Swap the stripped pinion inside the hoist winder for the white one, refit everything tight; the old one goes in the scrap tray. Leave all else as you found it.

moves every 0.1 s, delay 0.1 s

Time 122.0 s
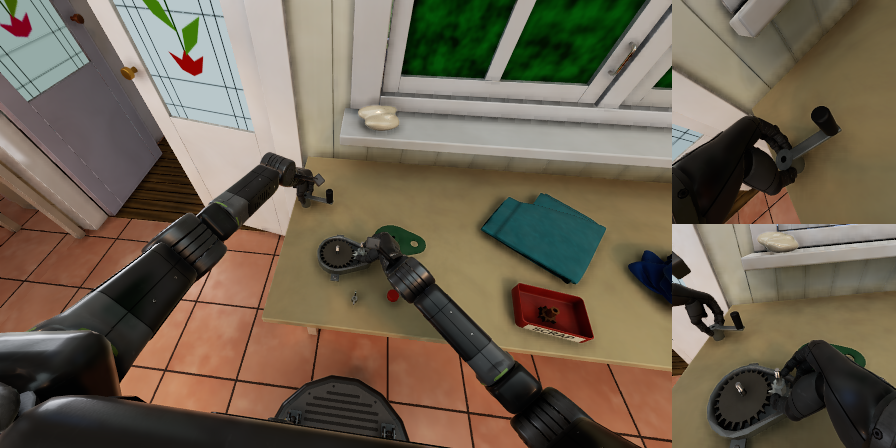C552 R517657351443576530545499589017t515525624i515569625m506543570r490540562l478540555e581626251 L474660405500600499471499404024t515473624i523434625m506434625r490457556l478458551e437595311 E507551

R501467500501497498500t500492500i500508500m500500502r500500502l501500502e511492513
R501474500501493496500t500491500i500508500m500500502
R503482503501488494500t500494500l500500502
R506488505502485493500r500500501
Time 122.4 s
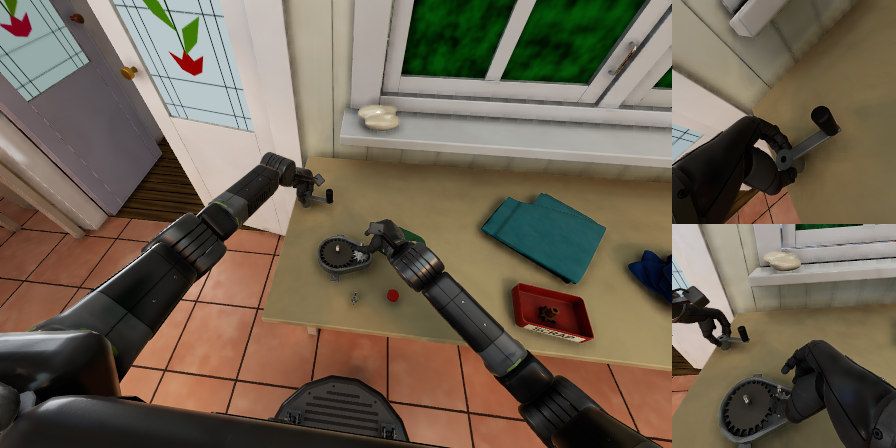C552 R518644351443578528541497591026t515519624i515576626m506543574r490540565l479540558e585623255 L474660405500600500471500404024t515473624i523434625m506434625r490457556l478458551e437595311 E507551

R509492507502483491500
R510494507502483491500
R511496508503482491500l501499501
R511498508503482491500
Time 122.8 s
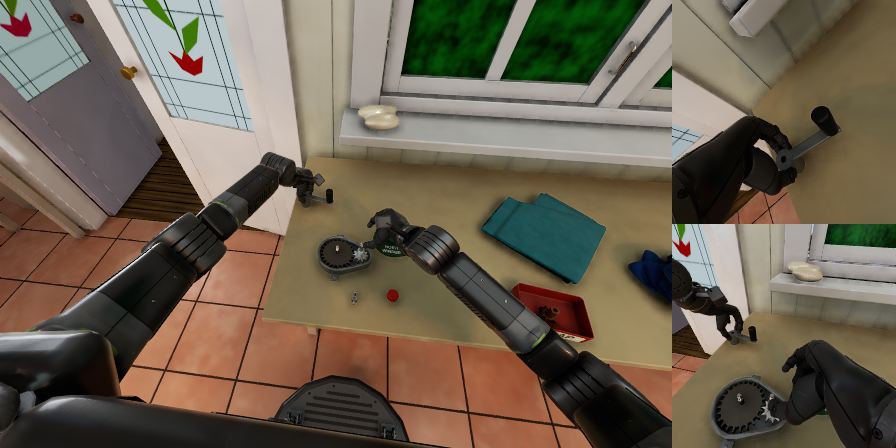C552 R521641353448583518520491598029t515516624i515578626m506543574r490540566l478540559e594615262 L474660404500600499471499404024t515473624i523434625m506434625r490457556l478458551e437595311 E507551

R513498509503483491500
R513499509502483491500
R513500510502483491500
R513500510502483491500
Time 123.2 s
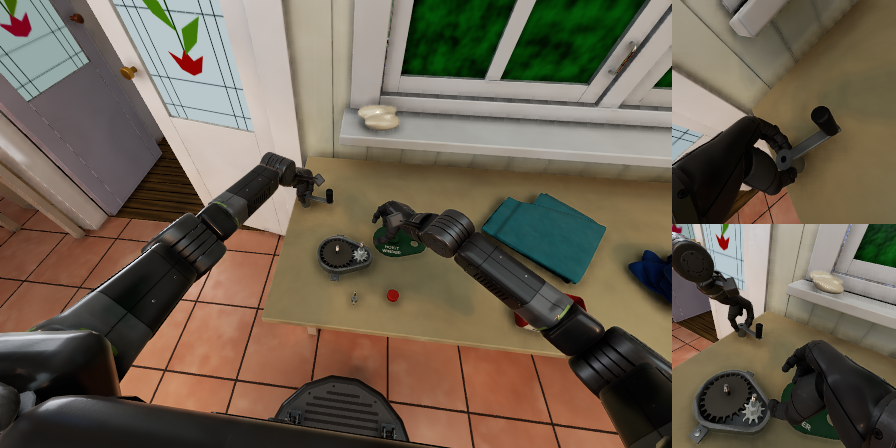C552 R526641357455589509494487599029t515516624i515578626m506543574r490540566l479539560e601606268 L474660404500600500471499404024t515473624i523434625m506434625r490457556l478458551e437595311 E507551

R513500510502483491500
R513501509503483491500
R513502509503483491500 Li499513496m499515493
R512503508502483491500
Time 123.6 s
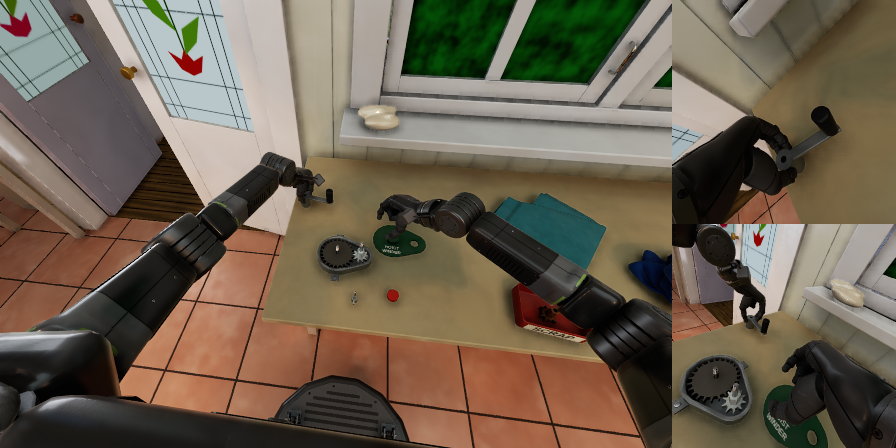C552 R532642361466594503469486594029t515516624i515578626m506543574r490540566l479539560e605597275 L474660404500600499471499404024t515473624i523434625m506434625r490457556l478458551e436595311 E507551

R511503508502482491500e498484515
R509504507503482491500e496487514
R508505506503483491500
R507507505503483490500
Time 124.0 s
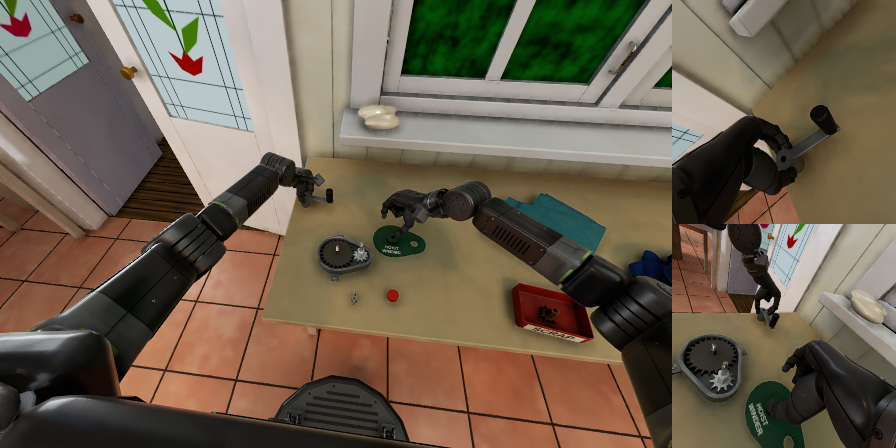C552 R537644364477597499446488583029t515516624i515578626m506543574r490540566l479539560e604591280 L474660404500600499471499404023t515472624i525435625m505434625r490457556l478458551e436595311 E507551

R506508505503482490500
R505510504503482491500
R504510503502484491500
R503511501502485492500
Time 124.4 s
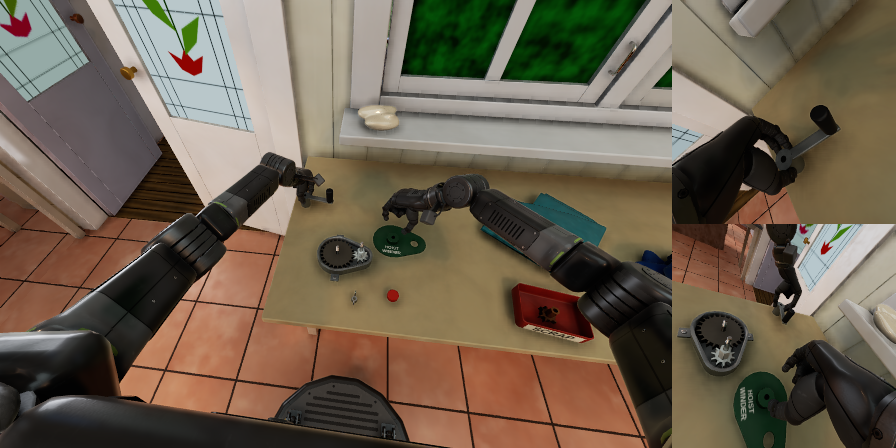C552 R540648366490600499426494567029t515516624i515578626m506543574r490540566l479539560e600590285 L474660404500600499471499404023t515472624i525435625m505434625r490457556l478458551e436595311 E507551

R500508500502488494500
R500506499501492496500
R499502499501496497500
hold
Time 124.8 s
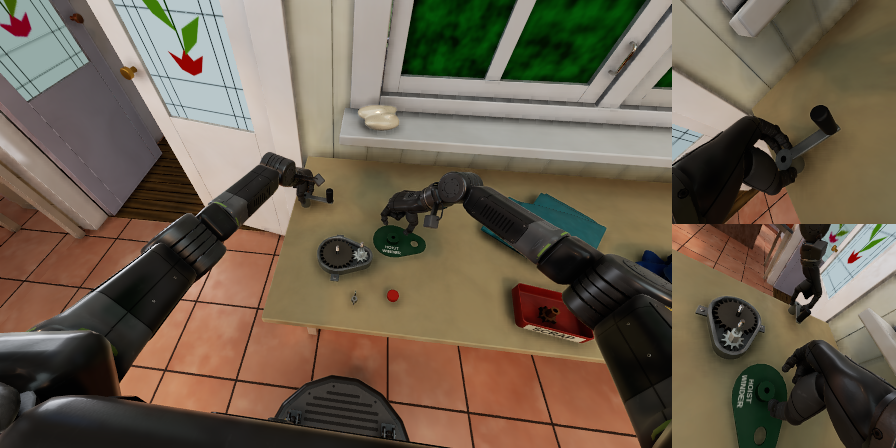C552 R541652367499600500416499554029t515516624i515578626m506543574r490540566l479539560e596590288 L474660404500600499471499404023t515472624i525435625m505434625r490457556l478458551e437595311 E507551

R500499500
hold
hold
R500508499500502500500
R500517499500504500500
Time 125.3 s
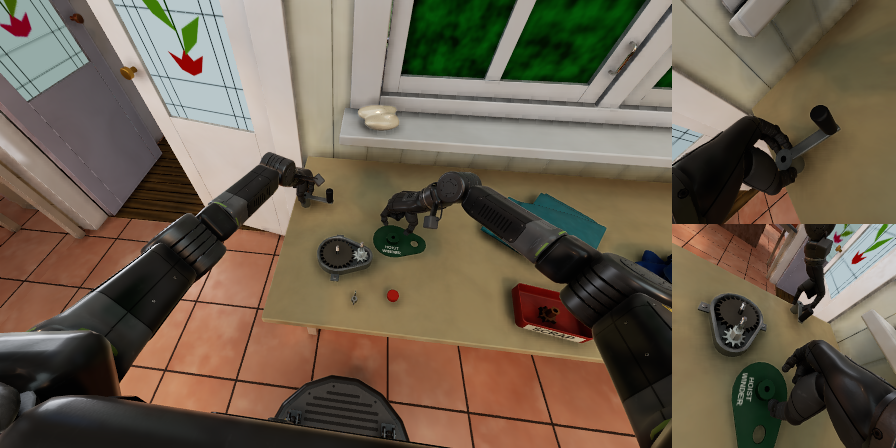C552 R541652367500600501415500553029t515516624i515578626m506543574r490540566l479539560e596590288 L474660404500600499471499404023t515472624i525435625m505434625r490457556l478458551e436595311 E507551

R500524499499505501500
R499525500499504501500t500503500i500497500
R499520499500502500500t500505500i500495500
R499513499i500495500
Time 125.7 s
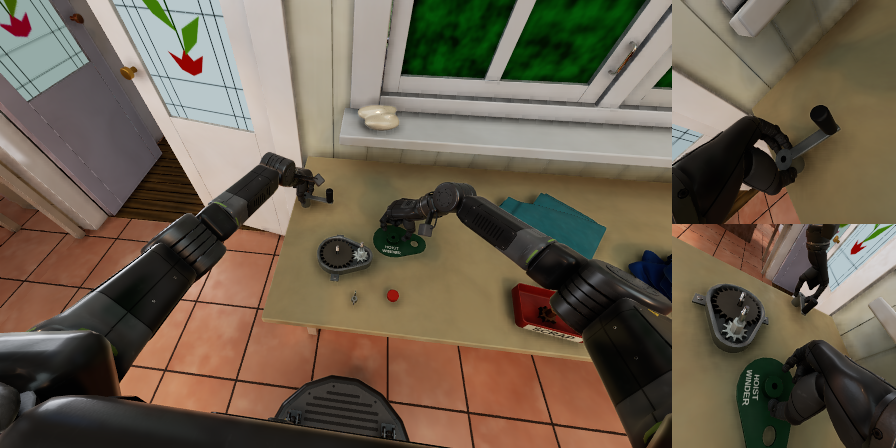C552 R541661367500600499418500558029t515516624i515577626m506543574r490540566l479539560e593593287 L474660404500600499471499404023t515472624i525435625m505434625r490457556l478458551e436595311 E507551

R500505499t500504500i500495500
Rt500503500i500494500
Rt500503500i500494500
Rt500503500i500494500
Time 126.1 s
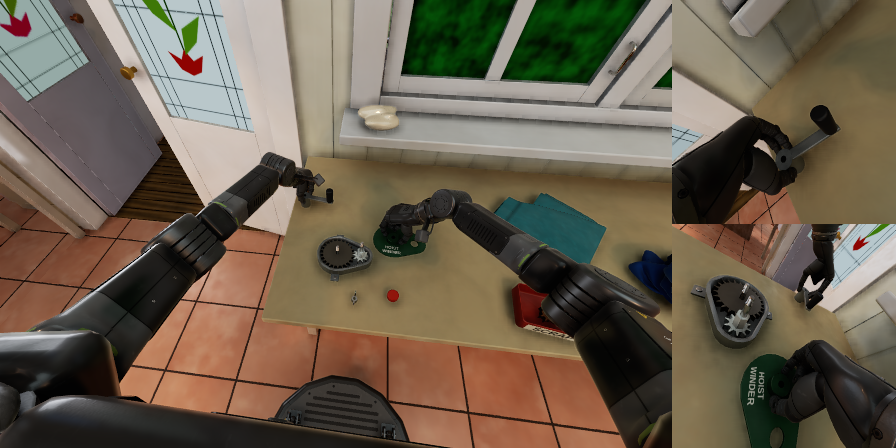C552 R541664367500600500419500558021t515521624i515571626m506543574r490540566l479539560e592595287 L474660404500600499471499404023t515472624i525435625m505434625r490457556l478458551e437595311 E507551

Rt500506499i501492498
Rt502522494i503478492m500500497r500500497l500500498
Rt504537486i506465484
Rt504541483i506462482m500500497r500500497l501500497
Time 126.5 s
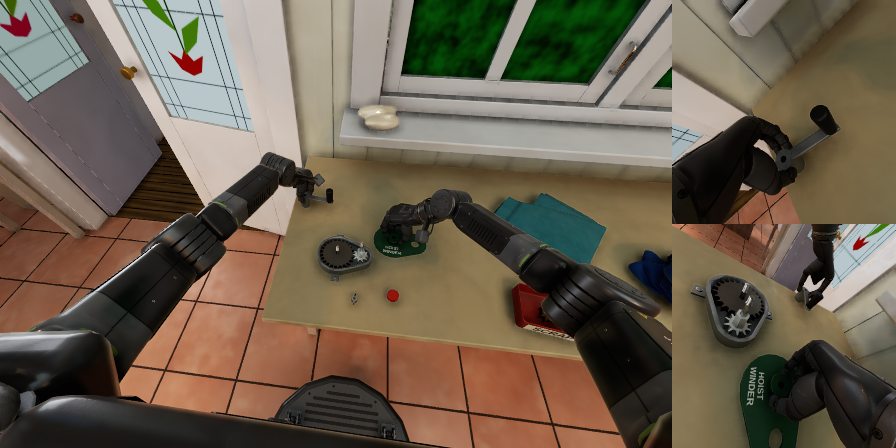C552 R541664367500600500419500558017t515523624i515567625m506543573r490540565l479539559e592595287 L474660404500600499471499404023t515472624i525435625m505434625r490457556l478458551e437595311 E507551

Rt504541483i507462482m500500497r500500497l501501497
Rm500500497r500500497
Ri506462481m500500497r500500497l500500498
R499498500i507461481m500500497r500500497l500500498
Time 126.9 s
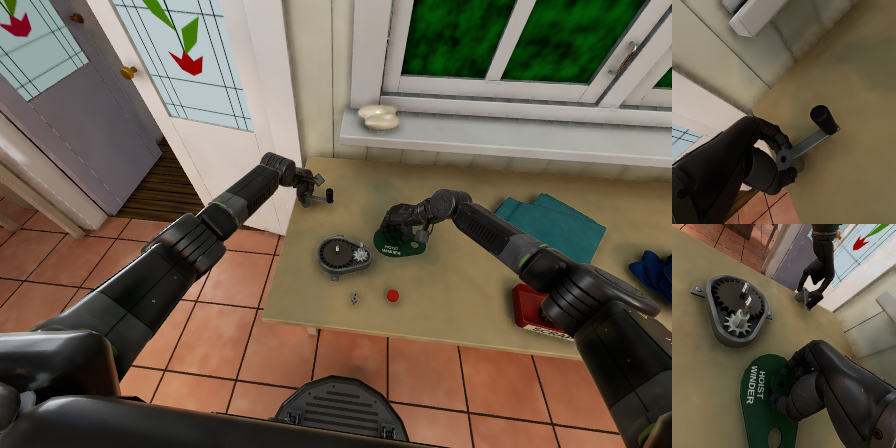C552 R541664367500600500419500558016t515524624i515567625m506543569r490540561l479540555e592595287 L474660404500600499471499404023t515472624i525435625m505434625r490457556l478458551e437595311 E507551

hold
Rm500500497r500501497l500501498
hold
Rm500500497l500501498
Rm500501498r499501498
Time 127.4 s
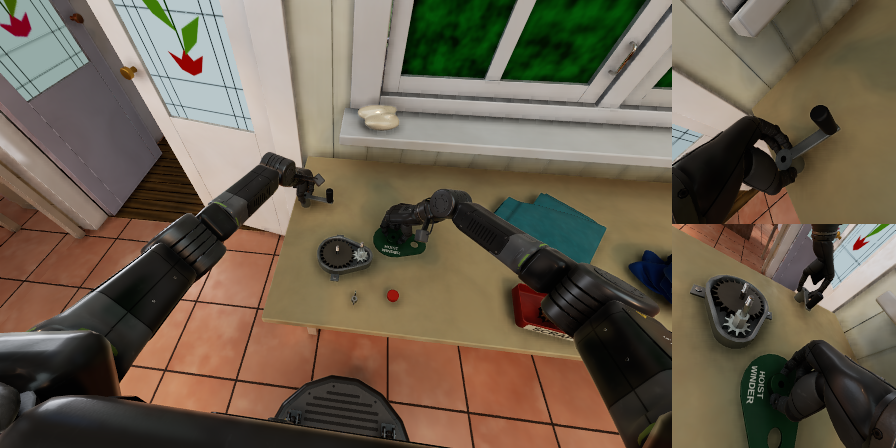C552 R541664367500600500419500558016t515524624i515567625m506543565r490541558l479540553e592595287 L474660404500600499471499404023t515472624i525435625m505434625r490457556l478458551e436595311 E507551

R499493499 Lt501472490i497513496
R499484499
R498471499e511486502
R496459498500499500500m500501499r500502499l500501499e514481504
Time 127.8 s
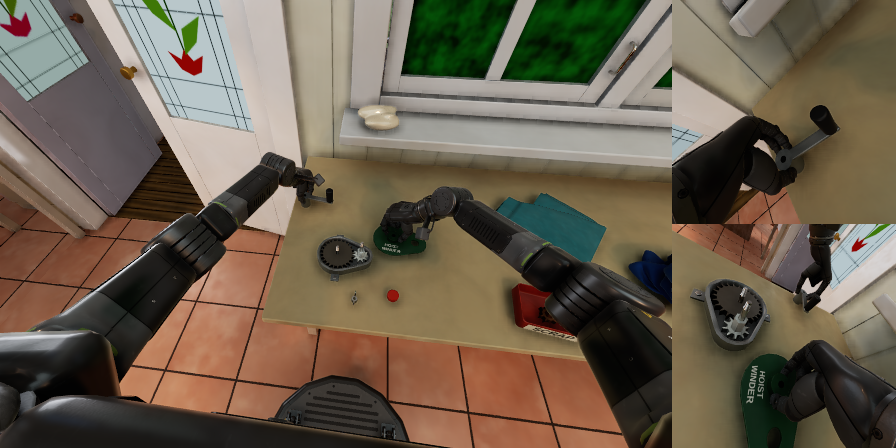C552 R541661367500600500419500558016t515524624i515567625m506544563r490542556l478541551e593594287 L474660404500600499471499404023t515472624i524435625m505434625r490457556l478458551e436595311 E507551

R488452495
R477453491500498500500
R465461487500498500500
R456473484500498500500
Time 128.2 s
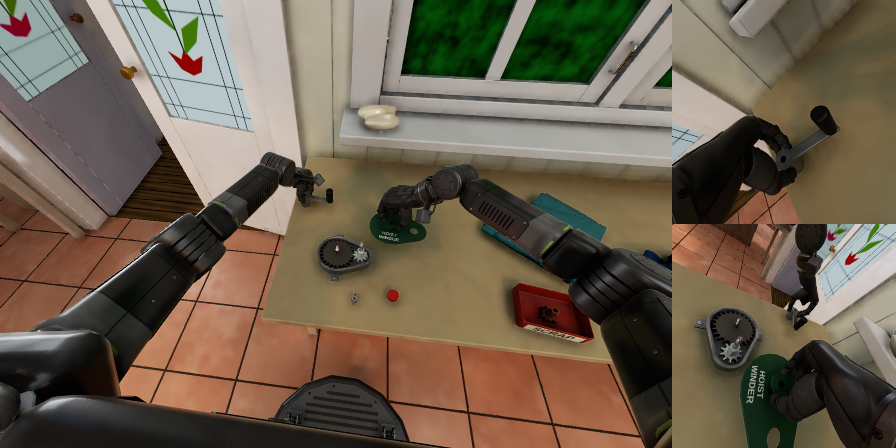C552 R535643365500600500417500557017t515524624i515567625m506545562r490543555l478542550e598587288 L474660404500600499471499404023t515472624i524435625m505434625r490457556l478458551e436595311 E507551

R450486482499498500500
R448494482500498500500
R449498482500498500500e478503511
R452500482e477503511
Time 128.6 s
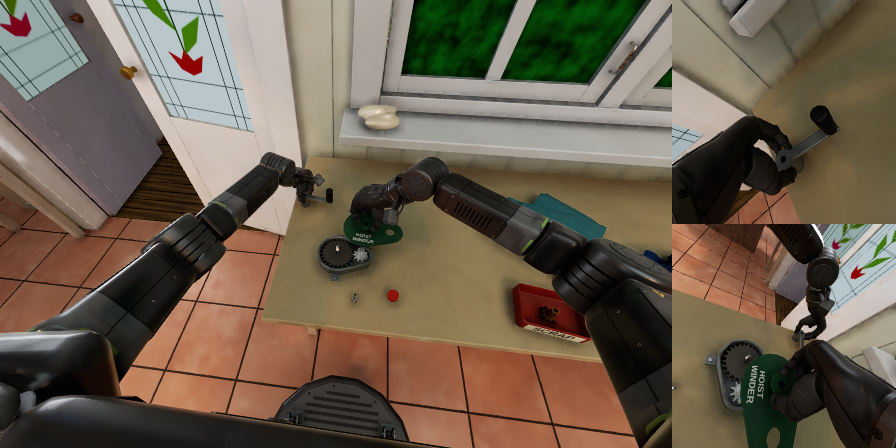C552 R515639358500600500416500554017t515524624i515567625m506545562r490543555l478542550e593586292 L474660404500600499471499404023t515472624i524435625m505434625r490457556l478458551e436595311 E507551

R459500485500499500500e479503509
R469500488e483503506
R482499493
R493499497
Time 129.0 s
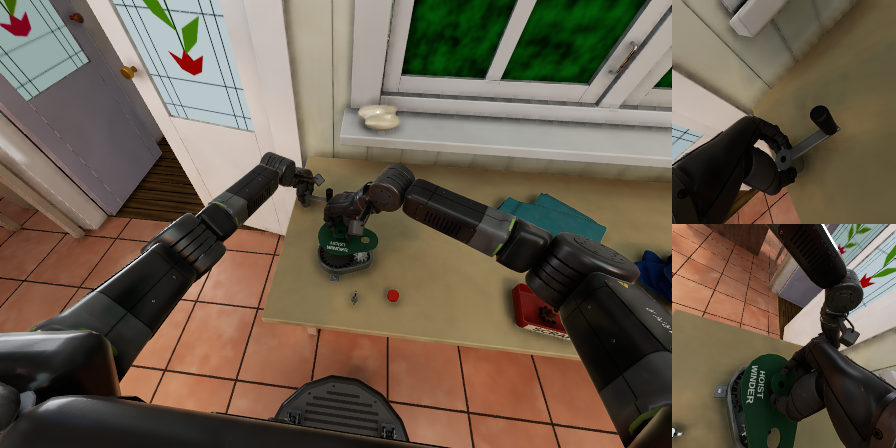C552 R500639353500600500415500553017t515524624i515567625m506545562r490543555l478542550e585588296 L474660404500600499471499404023t515472624i524435625m505434625r490457556l478458551e437595311 E507551

hold
hold
hold
hold
